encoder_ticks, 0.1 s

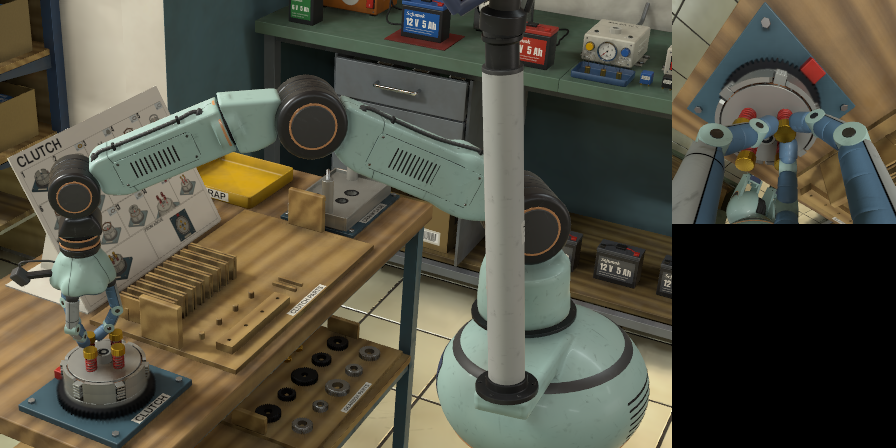R joints -37 52 55 -5 69 115, 517 399 108, 0 -1 -100, 25 -97 1, 14, tips 0 -14 146, 15 5 146, -11 11 146. Torso joints 293. Base. Camera -476 1502 1049, 41 -79 -46, -88 -47 3
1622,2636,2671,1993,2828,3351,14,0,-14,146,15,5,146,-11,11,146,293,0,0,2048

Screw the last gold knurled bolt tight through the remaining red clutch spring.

1622,2631,2679,1992,2820,3432,14,0,8,133,-18,-5,124,13,-13,125,293,0,0,2048
